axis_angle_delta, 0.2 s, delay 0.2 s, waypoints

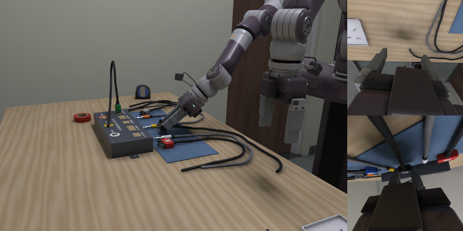R 634 44 36, 73 -12 -68, 17 99 0, 32. L 459 398 130, 1 0 -100, 0 -100 0, 94. Camera 839 950 366, -23 -92 -31, -97 24 1

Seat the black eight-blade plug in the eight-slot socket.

right position: 0.4 -0.4 3.2; rotation: 0.79 -0.05 -0.62 7.3; gripper: 0.0
left position: 0.0 0.0 0.0; rotation: 0.06 1.00 0.03 0.4
